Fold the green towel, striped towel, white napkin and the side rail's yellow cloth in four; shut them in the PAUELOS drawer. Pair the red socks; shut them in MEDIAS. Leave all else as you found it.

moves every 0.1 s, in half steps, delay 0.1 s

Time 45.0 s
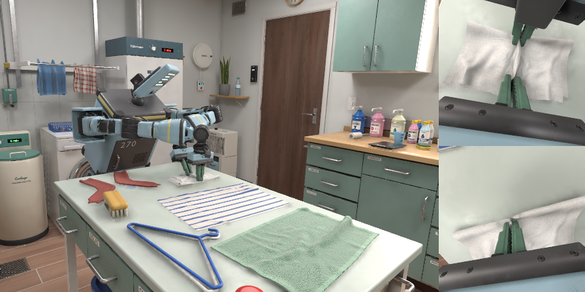C511 R481609590498600502420500440004e406552597 L468608608535580452419499441006e494543693

L500508500
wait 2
L502510501
R499508497
hold
R501510498
L502508501
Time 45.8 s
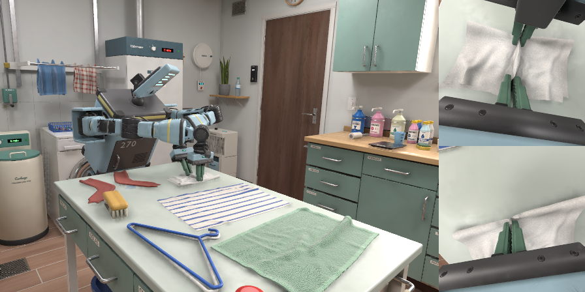C511 R481609590498600502420500440004e406552597 L468608608535580452419500441006e494543693

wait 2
L501510498502500501490
hold
L502508501
hold
L500510500
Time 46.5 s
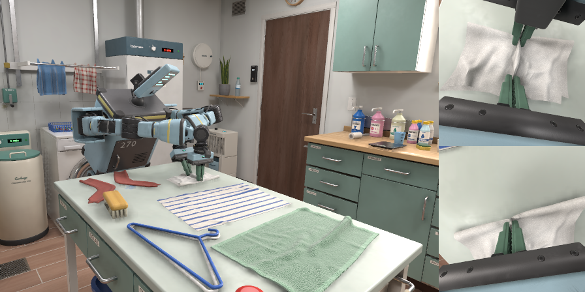C511 R481609590498600502420500440004e406552597 L468608608535580452419500441002e494543693

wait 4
L500508500
hold
hold
L500510500
hold
hold
L500508500
hold
L500510500
hold
hold
L500508500
hold
L500510500
hold
hold
hold
L500508500
hold
hold
L500510500
hold
hold
hold
L500508500
hold
hold
L500510500
hold
hold
hold
R498500499 L499502502504500502500
R498488499 L497496501
R497474501 L496482500502498501500
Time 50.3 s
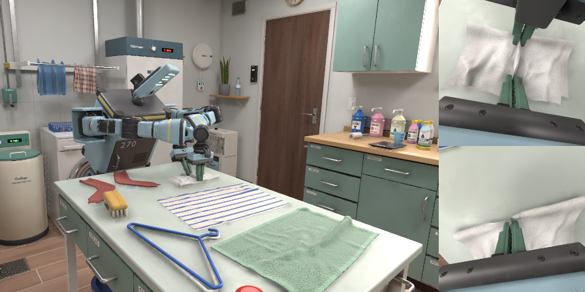C511 R481609590498600502420500440003e406552597 L468608608535581453419500441002e494543693

R497460503 L493468501
R497454503 L492460503
R495456502 L492458503
R495458502 L492458503e496472505
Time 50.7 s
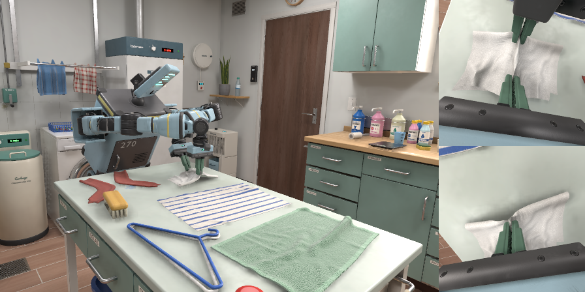C511 R480599591498600502420500440003e405547596 L467599608535581453420500440002e494539693

R493456501 L490458502e491470500
R493458501 L491458500502500501500
R492458498 L493456501
R493462497503506499500 L496458500500506500500
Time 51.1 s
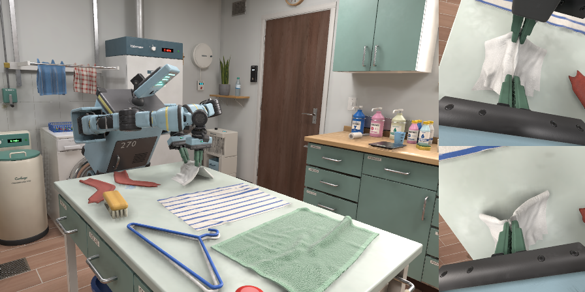C511 R478590591498600502420500440003e403542596 L465590609535582454420500440002e492533694

R491462496503514499500 L498462499501514498500
R485464493503520499500 L499464497501520498500
R482464492503524499500 L500464496501524498500
R481464489503524499500 L498464495503524499500e506484520
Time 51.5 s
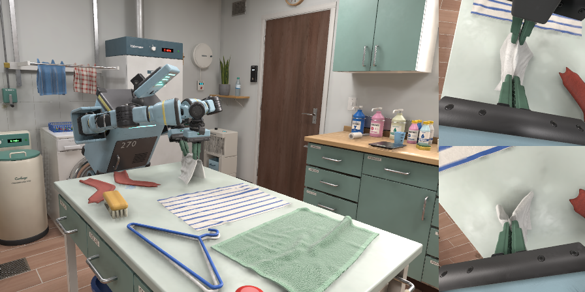C511 R476583590499600504413502450003e401539594 L465583608530581450414501450002e493531696

R480464486503524499500 L499464493503524499500e503484517
R478466485503524497500 L499466493501524498500
R477468483503524497500 L501470494501524498500
R480474482503524499500 L500474491501524498500
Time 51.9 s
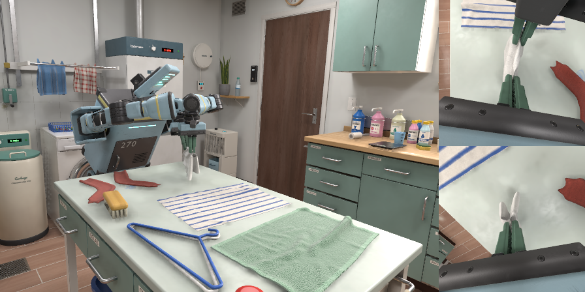C511 R471574586502600507405504469003e394534589 L464574607521581446405503468002e495528701

R482480483503524499500 L500480491501524498500
R487490485503524497500 L502490492502526496500
R491496487502524496500 L502498492502526496500
R496500489500526496500 L502500492500526496500
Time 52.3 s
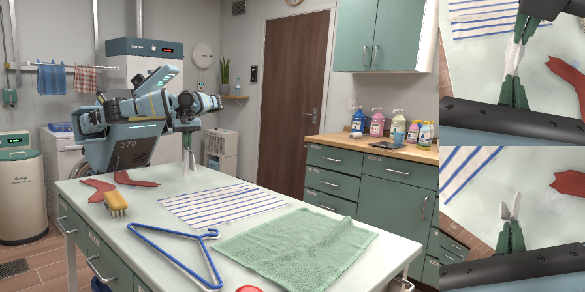C511 R468572583505600508401506487003e390533585 L465571605512581443401506487002e496530703

R498500490498526495500 L503500493498524495500
R498500490498524495500 L505500489498524495500e506506507
R499500488500524496500 L506502487499524497500
R499500488500524496500 L509502486499526497500
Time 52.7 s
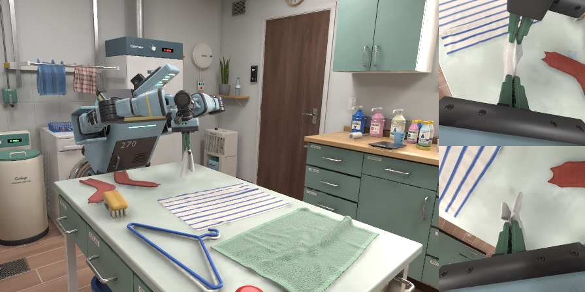C511 R467571581510599506401510506003e387532582 L465571603504580440401509505002e497532704

R499502488498524495500 L511502485500526496500
R500500487498524495500 L512500484500526496500
R500500487500524496500 L513500482498524495500
R500500487500526496500 L515500481498524495500
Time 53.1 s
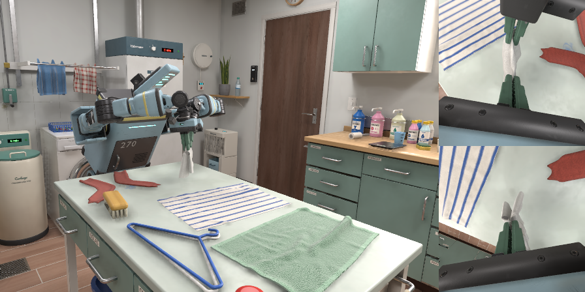C511 R467571578515599503404514523003e384532581 L468571599496579439404513524002e498536703

R500500487498526495500 L518502480498526495500
R500500485498524495500 L519502478498526495500
R500500485499524493500 L520502476500526496500
R500502485499524493500e487492494 L520502476500524496500
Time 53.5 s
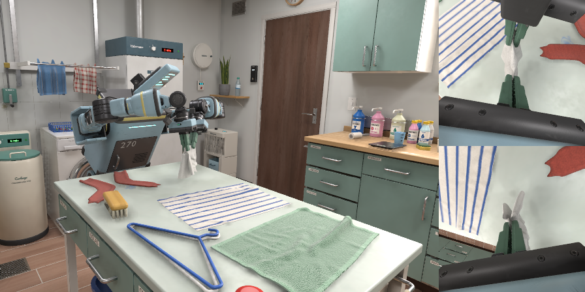C511 R467572576518598499409517539003e382532579 L472572595488579440409516539002e498539702

R500502485500524496500 L522500475498524495500
R500502485500524496500 L522502475498526495500
R501500483498526495500 L525502474498526495500
R501502483498526495500 L523504473498526495500e486508469
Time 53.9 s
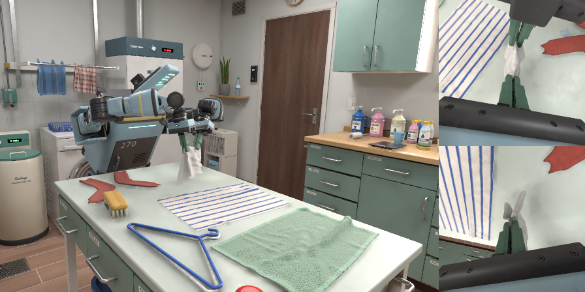C511 R467572572522597494421521557003e380530578 L478572589479579442420520557002e496544695

R501502483498524495500 L525502474498524495500
R501502483498524495500 L526502472500524496500
R503504484500524496500 L523504473500524496500
R504502486500520496500 L519502478498520495500
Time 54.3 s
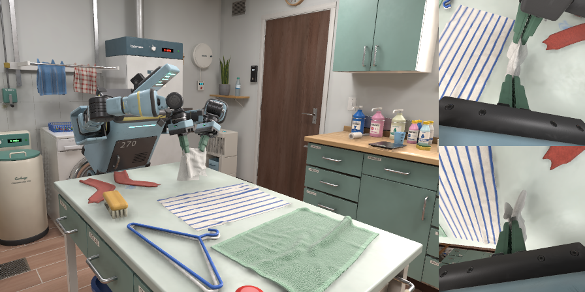C511 R468572568524596489433525570003e379530578 L483573583471579446433523570002e491545687

R502502490499514497500 L516502485499514497500
L510500493499508497500
hold
hold
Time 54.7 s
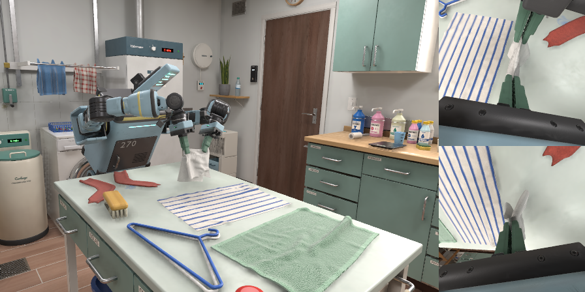C511 R468573567524596487438526574003e379530578 L485573581469579447438525574002e488546683

hold
hold
hold
hold
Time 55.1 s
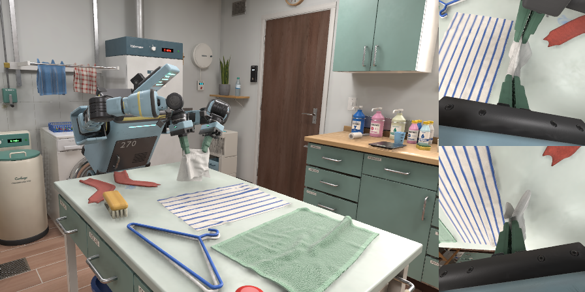C511 R468573567524596487438526574003e379530578 L485573581469579447438525574002e488546683

hold
hold
hold
hold
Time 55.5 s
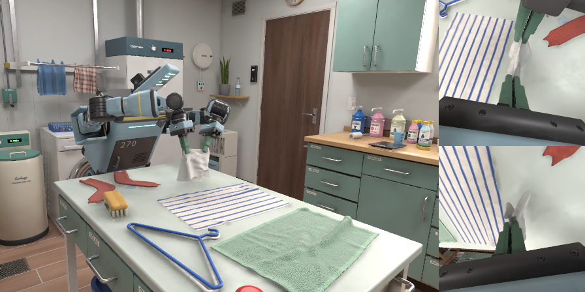C511 R468573567524596487438526574003e379530578 L485573581469579447438525574002e488546683

hold
hold
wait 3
R497506501499500497500 L499506502498500499500
R496512505495500496500 L497514505497500497500
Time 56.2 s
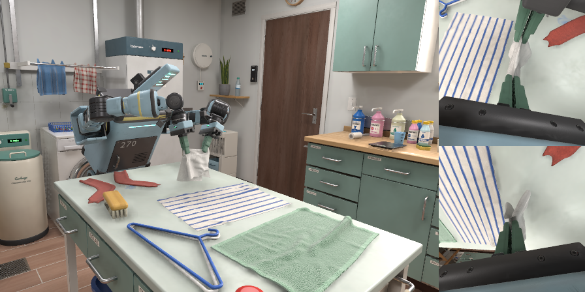C511 R468573567525596487438526574003e378530577 L485573581469579447438526574002e488546684

R491520509494500495500 L492520512495500496500
R490522513494500495500 L489522515494500495500
R487524514494500495500 L486524516494502495500
R486524516495500496500 L485524517494502493500
